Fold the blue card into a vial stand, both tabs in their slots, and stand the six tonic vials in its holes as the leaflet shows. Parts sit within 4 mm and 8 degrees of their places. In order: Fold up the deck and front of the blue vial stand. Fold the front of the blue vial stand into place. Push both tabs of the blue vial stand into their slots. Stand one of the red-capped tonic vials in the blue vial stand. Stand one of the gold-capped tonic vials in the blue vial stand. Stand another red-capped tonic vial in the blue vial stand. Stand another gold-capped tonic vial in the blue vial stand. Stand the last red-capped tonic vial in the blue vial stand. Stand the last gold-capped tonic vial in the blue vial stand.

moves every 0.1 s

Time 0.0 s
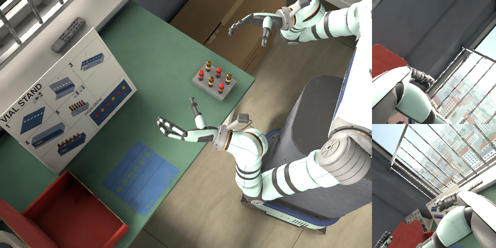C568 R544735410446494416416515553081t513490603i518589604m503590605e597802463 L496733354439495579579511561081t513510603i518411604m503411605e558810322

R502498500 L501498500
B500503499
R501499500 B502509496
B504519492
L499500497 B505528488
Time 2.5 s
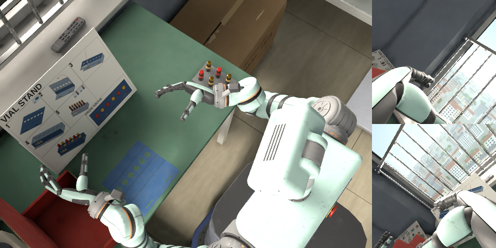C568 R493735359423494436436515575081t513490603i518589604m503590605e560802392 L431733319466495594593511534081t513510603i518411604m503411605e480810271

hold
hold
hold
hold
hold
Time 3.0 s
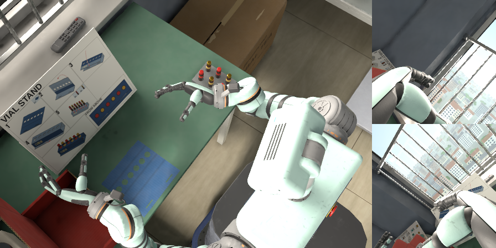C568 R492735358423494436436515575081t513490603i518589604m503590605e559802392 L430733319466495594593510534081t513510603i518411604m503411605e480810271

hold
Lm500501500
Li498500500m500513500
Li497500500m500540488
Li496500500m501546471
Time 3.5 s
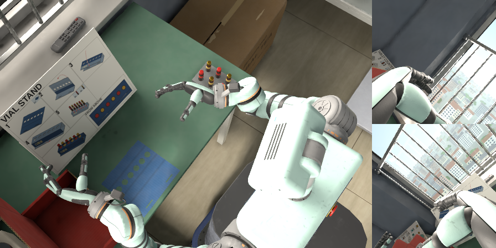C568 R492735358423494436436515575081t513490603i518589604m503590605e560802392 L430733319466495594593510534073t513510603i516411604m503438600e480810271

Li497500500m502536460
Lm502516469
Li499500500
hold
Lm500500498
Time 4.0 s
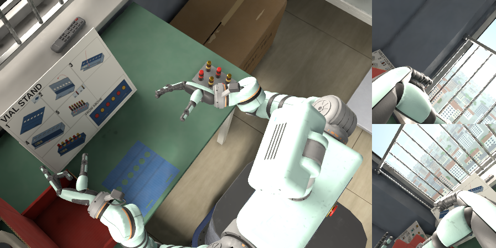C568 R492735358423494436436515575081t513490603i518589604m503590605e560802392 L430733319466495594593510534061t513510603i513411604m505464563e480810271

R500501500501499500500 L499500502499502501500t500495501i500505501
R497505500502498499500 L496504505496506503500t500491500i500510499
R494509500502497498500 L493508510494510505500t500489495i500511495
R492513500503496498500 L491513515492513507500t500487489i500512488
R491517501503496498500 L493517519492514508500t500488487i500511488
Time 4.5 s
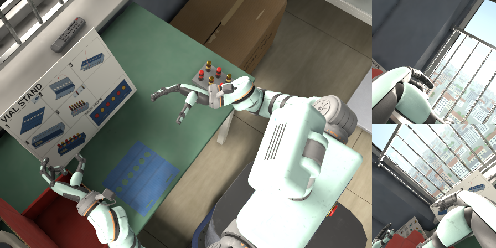C568 R489741358427499432432514573081t513490603i518589604m503590605e563803393 L427739325482504598596521517037t513495597i513428597m505463562e479809262

R491520502504496498500 L496518521492514508500t500488491i500510492
R492521501504496498500 L499519521492514508500t501489495i501510497
R492521501504496498500 L502520521492515508500t501490498i501510499
R491521501504496498500 L505521520492515508500t501492500i500503500
R492521501504496498500 L508522519493514508500t500497499i500503499m500500499
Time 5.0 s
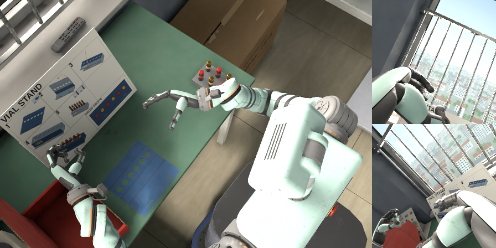C568 R483753358432507427427511568081t513490603i518589604m503590605e570807394 L427751337507518598593535487016t514480591i514440591m505463562e476806250

R493522500504496498500 L511521518493514509500t499504500i500502500m500501500
R494522500504496497500 L513521517493515510500t500501500i501505500m500500501
R495522500504496497500 L515521516493515510500t500498500m500500501e493491492
R496522500504496498500 L517521515493514509500i500502500e494493497
R497523499504497498500 L519520515494514510500t501496500
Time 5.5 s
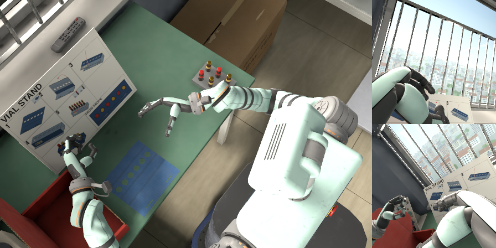C568 R480767358438515423423509563081t513490603i518589604m503590605e576808396 L435764346528534590578547458013t514480590i515444591m505464563e473802244

R498523499504497498500 L519520514494514511500t501495498i501506498m500500499
R500522498504497498500 L519520513494514511500t500499500i500500501
R501523498504497498500 L520520512494514511500t500498499i500503499
R503523497504497498500 L520520511494513511500t500500501i499497501
R505523497504498498500 L520520510494513511500m500500501
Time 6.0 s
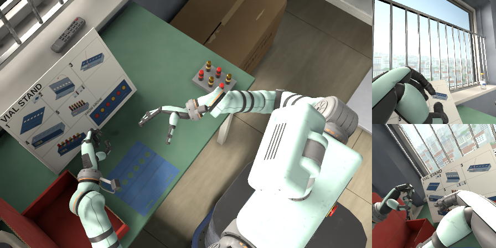C568 R480779357443523421420507560081t513490603i518589604m503590605e582810396 L444776352540549577556554437008t514476590i515447591m505464562e471800246

R506522497505498498500 L520520510494513512500
R508521496505498498500 L519520510494513512500
R510521495504498498500 L519520509494512512500
R511520495504498498500 L518521508494512512500
R512520495505499498500 L517521508494512513500
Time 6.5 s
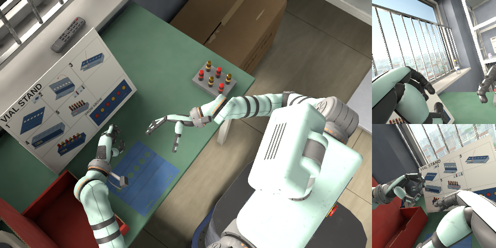C568 R485793355447532422418504557081t513490603i518589604m503590605e589813395 L455790357544568559523554419010t514476591i514444592m505464563e470800252

R513520495505499498500 L516521508494512513500
R514519494504499498500 L515522508494511513500
R513519494504500498500 L514522507494511513500e499500515
R513519494504500497500 L513522507494511513500
R513519495505499497500 L511523507493511513500
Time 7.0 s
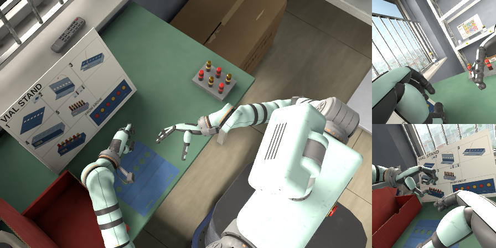C568 R491804352448540424418503557081t513490603i518589604m503590605e598815392 L461803361537583542495547412010t514476591i514444592m505464563e469800258

R512520495505500498500 L509523506493511513500
R511521495504500498500 L508523506494511513500
R510521495504500498500e511502496 L507523505494510514500
R509522496505501497500e510502495 L506523505493510514500
R507522496505501497500 L504523505493510513500
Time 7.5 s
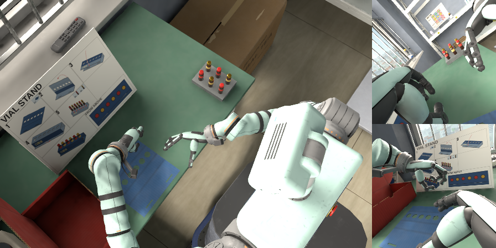C568 R497818350450550429419501558081t513490603i518589604m503590605e606817389 L465818364520595523465528411010t514476591i514444592m505464563e467798266

R504521496504501497500 L503523505493510513500
R502520496504501498500 L503523504493510514500
R501517497504500498500 L502522503493509514500
R500513497503500498500 L502519502494508512500
R499510497503501498500 L502514501495506509500
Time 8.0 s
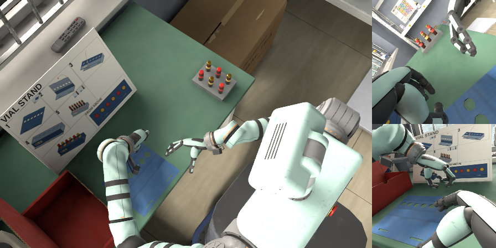C568 R497828349451556433419500559081t513490603i518589604m503590605e608819384 L465831366500600508445506416010t514476591i514444592m505464563e467796274

R499506498 L501508500497504506500
hold
hold
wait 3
R501498499 L502498499
R501497499
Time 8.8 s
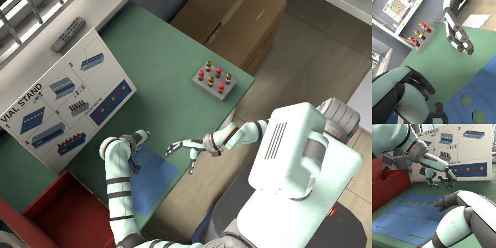C568 R497830348451557434420500559081t513490603i518589604m503590605e607820383 L465832366496600506443503418010t514476591i514444592m505464563e467796275

hold
L501498500
hold
R502500498 L502500499
R505507490500501500500 L510508496500501500500
R508514481500503500500 L517517494500502500500
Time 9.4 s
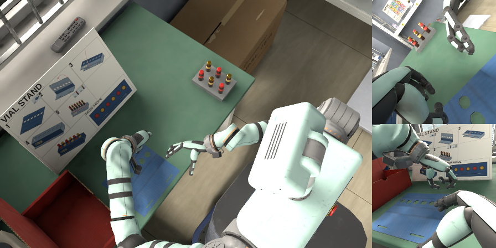C568 R498831347451557434420500560081t513490603i518589604m503590605e609820381 L467834365496600506443503418010t514476591i514444592m505464563e467797274

R508517483 L516519494500502500500
R506518489 L511518496500502500500
R503515496 L505514498
R501511499 L501509500
R500508500 L500506500
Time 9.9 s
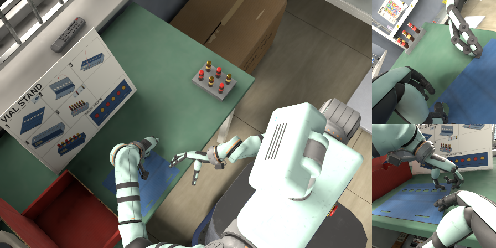C568 R500840342450557435421500561081t513490603i518589604m504590605e613822373 L471843364497600506441503420010t514476591i514444592m505464563e471802273

R501507499 L501505499
R501506499
Rm497500501
Rm494499501
hold
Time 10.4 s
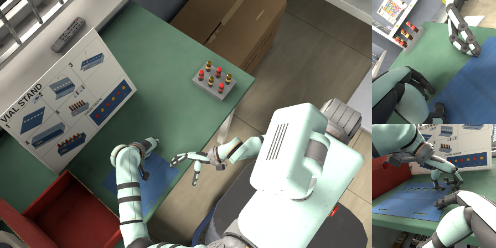C568 R501841342448557436421498562081t513490603i518589604m508590605e613822373 L472845364496600506441503420010t514476590i514444592m505464563e472802273

R499503499499500498500m493499501 Lt500497500i500503500
Rm492499501 Lt500495500i500505500
R500503499
Rm491499501 Lt500501500i500505500
Rm493499501 Li500505500
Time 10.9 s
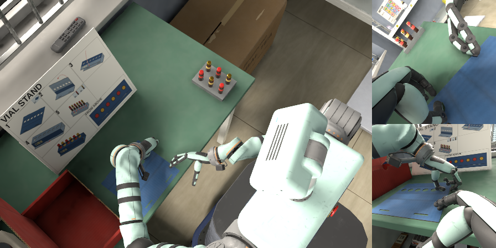C568 R500841342448557436422498562081t513490603i518589604m507590605e613822372 L471845364496600506441503420005t514474591i515449592m505464563e472802273

Rm492499501 Li500505500
Li500505500
Lt500498499i500501499
Rm491499501 Lt501494498i501505497m500500498
Rm491498501 Lt502490495i502508494m500500497
Rm490498501 Lt501493497i501507496
Lt501492497m500500497
Rm490499501 Lt502492496i501508495m500500497
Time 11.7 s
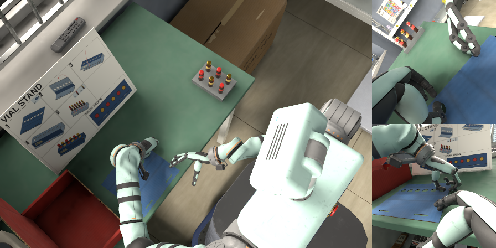C568 R500841342448557436421498562081t513490603i518589604m506590605e613822372 L471845364496600506440503420003t513474590i515453591m505463560e472802273

Rm489498501 Lt503491496i502509495
Rm489498500 Lm500500497
Rm488498500 Lt503489495i502511494
L500497499502499502500m500500497
L501494498504499505500
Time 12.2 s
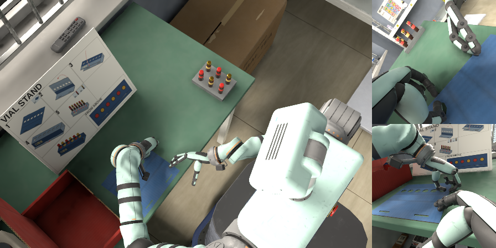C568 R500840342448556436421497562081t513490603i518589604m505589605e613822373 L471845364495600507441503419002t514473590i517453592m505463555e472802273

Rm488499500 L502491498506500507500e504506490
L503489498507500508500m500499498
Rm488499500 L504488497507500510500
Rm488499500 L504488496508501511500
L505488496508501510500
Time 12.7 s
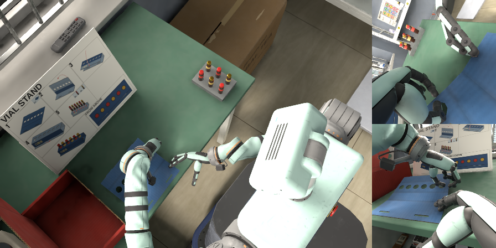C568 R500840342448556436421497561081t513490603i518589604m504589605e613822373 L472839363476595520440502420003t514473590i517453592m505462553e474805266

Rm487499500 L506488496508500510500
L507489496509500511500
L507489495509500511500
L507490495508500511500
L507491495508501510500
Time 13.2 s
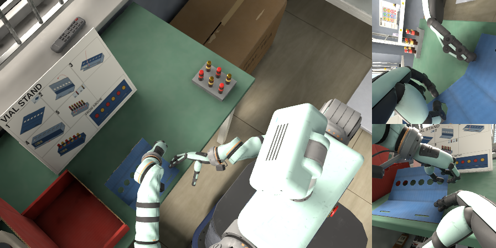C568 R500840341448556436421497561081t513490603i518589604m504590605e613822373 L474834362458584534440502420002t514473590i517453593m505462553e479809259

L507491494508501510500
L507492494508500511500e517511486
L507494495507500509500t503490496i500512492
L506495496506500507500
L503496498
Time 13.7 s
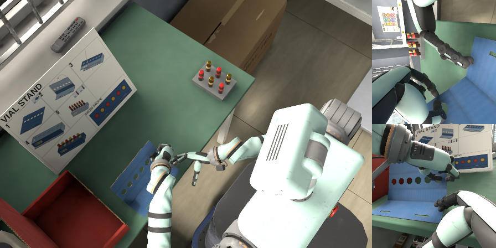C568 R500840341448556436421497561081t513490603i518589604m504590605e613822373 L477831360445571543440502420002t514472590i518453593m505462553e487814253

L501498499501501502500
hold
hold
Li500511492
Lt503493499i499507497m500501503
Rm487498499 Lt502503509i498494509m499501520
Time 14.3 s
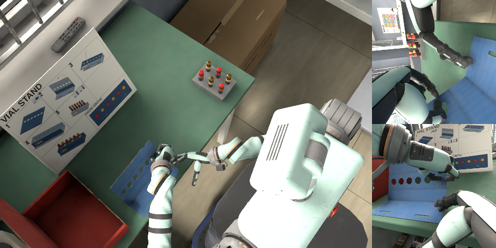C568 R500840342448556436421497561081t513490603i518589604m504590605e613822373 L477831360445571544439502420002t515472591i517453593m505462553e487814252

L501498500t500522514i499470513m498482544
Lt497537512i502458510m498460548
Lt497533504i502470502m499452531
L500499500t498518499i502487498
Rm488497501 Lt499508498i501495499
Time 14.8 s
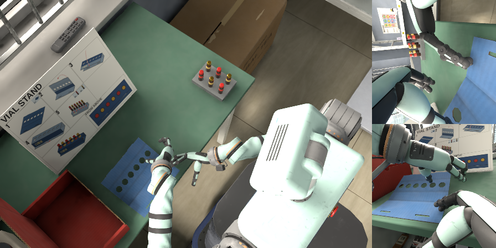C568 R500840341448556436421497561081t513490603i518589604m503590604e613822373 L477831360445571544439502421076t514507604i517416606m503421606e487814252

Lm500490500
Lm500493500
hold
L499498501500499498500t500496501i500504501m500504500
L497497504499498495500t500493502i500508502m500502500
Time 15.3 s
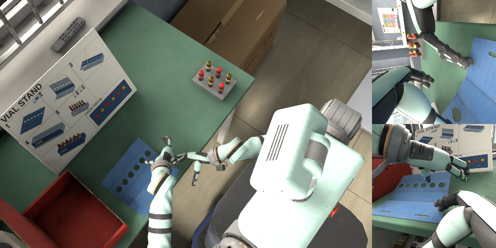C568 R500840341448556436421497561081t513490603i518589604m503590605e613822373 L477831360445571544439502420081t513510603i518411604m503411605e487814252

L495496507498497492500t500496501i500504501m500501500
L493494510498495489500m500502500
L491493512498493486500
Rm489497500 L490493513498493484500
L489493513497493484500
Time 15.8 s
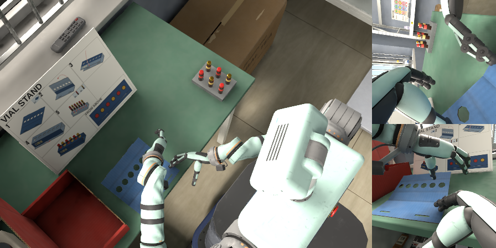C568 R500840341448556436421497561081t513490603i518589604m503590605e613822373 L473829365459584537450513414077t513505605i518416605m503416606e483812260

L489493512497493484500
Rm489496501 L489492513498493484500
L489492513498493484500e495495518
L489493513497493483500
L490494512497493484500
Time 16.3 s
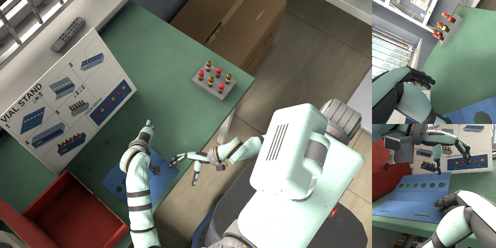C568 R500840342448556436421497561081t513490603i518589604m503590605e613822373 L467826371483594529467522408077t513505605i518416605m504416606e478808270

L489494512497493484500
L488493512498493484500
L489493513498493484500
Rm489497500 L490494512497493485500
L489497511497493486500
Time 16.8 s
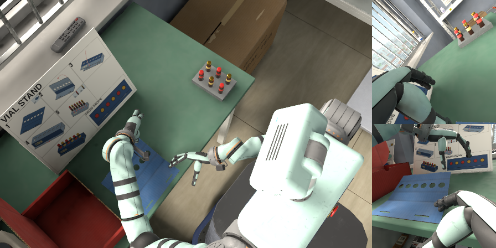C568 R500840342448556436421497561081t513490603i518589604m503590605e613822373 L462823378510597524487525404077t513505605i518416605m503416606e474803279

L489502510497493488500
L490508509497494491500
L491513507497495494500
L495514503497496496500
L500509499496496496500
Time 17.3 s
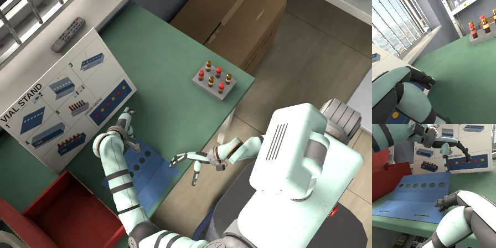C568 R500840342448556436421497561081t513490603i518589604m503590605e613822373 L457828382523595520501521402077t513505605i518416605m503416606e474801284

L504502496496496496500
L505492494495494495500
L507486492494492493500
L508486490493492491500
L509488489492491489500t501501500
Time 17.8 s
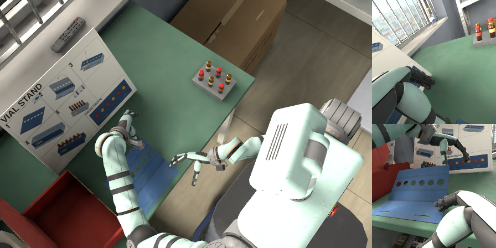C568 R500840342448556436421497561081t513490603i518589604m503590605e613822373 L461825378533593514515509402076t512505605i518416605m504416606e472801282

L509489489492490487500
L510490488492490487500e499501494
L511491487492490488500
L511492486492489490500
L513493484493486494500
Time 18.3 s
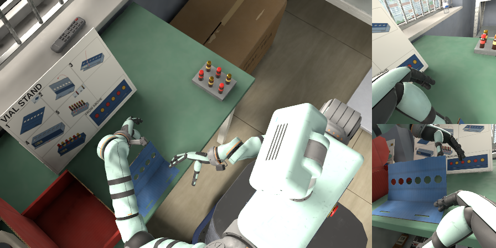C568 R500840342448556436421497561081t513490603i518589604m503590605e613822373 L466820372550586510533492406077t512505605i518416605m503416606e471801277

L515495482493484497500t501502499
L516496481492484499500
L516497481493484500500
Rm490496500 L517498479495483501500
L519500477496483502500t502502500
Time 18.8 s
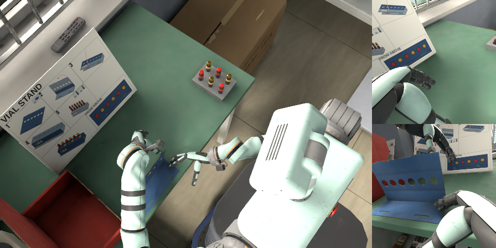C568 R500840342448556436421497561081t513490603i518589604m503590605e613822373 L476818361548586516562480424077t512505604i518416605m503416606e471803267

L522502476498485504500e511512482
L524505477501488506500
L525509477504491507500
Rm490496501 L525513478506493509500
L522516481507494509500t499502499
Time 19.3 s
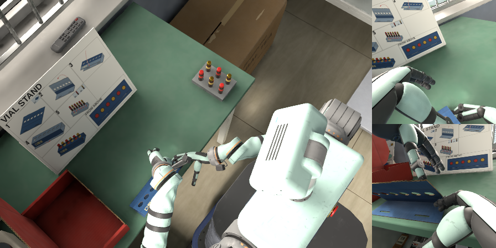C568 R500840342448556436421497561081t513490603i518589604m503590605e613822373 L488822349532590529579491439077t514506605i518416605m503416606e482811254

L517517486506495508500
L510517491505496508500
L505517495504497506500
Ri503503499 L500517499502499503500
Ri503504499 L496515503t498502500
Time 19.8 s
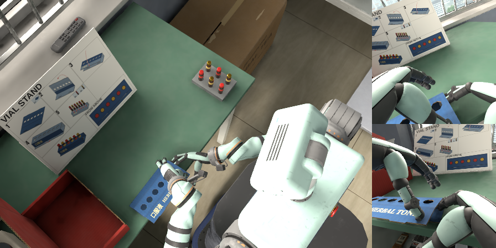C568 R500840342448556436421497562081t513490603i515587605m505591605e613822373 L493831345519590538583506445078t514507604i518416605m504416606e492815244

Rm487494502 L492512506
Ri504504499 L489508508t497499500
L488505509t497496501
Ri505500500m487495501 L489503508t497493502
Rm486495500 L493502504t497491502
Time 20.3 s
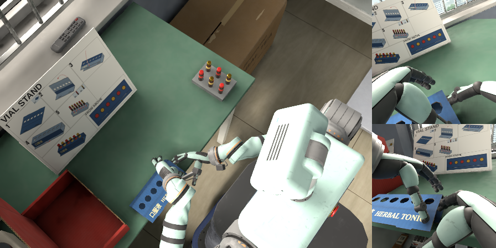C568 R500840342448556436421497562081t513490603i515592603m505590606e613822373 L489835348519590538583506444081t514513602i518416605m504416606e490815246

Ri506498501 L496501502t497489503
Ri506497502m486495500 Lt496488503
Ri506496502 Lt496487503
Ri506494502m485495500 Lt496487503
Ri507494503 Lt497487503
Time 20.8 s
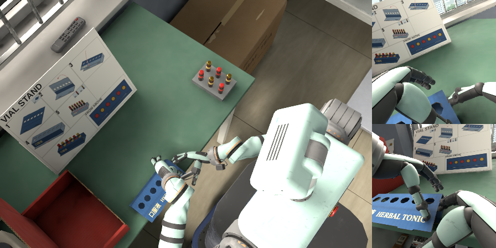C568 R500840342448556436421497562081t513490603i516593603m505589606e613822373 L488835348520590538583505444081t513510604i518416605m504416606e490815246

Ri507493503 Lt499489501i500505500m500505500
Rm484496500 Lt500488501i500511500m500511500
Ri508493503 Lt500487501i500511500m500511500
Rm483496499 L498501501t499484501i500503500m500504500
Ri508492503 Lt498489501m500501500
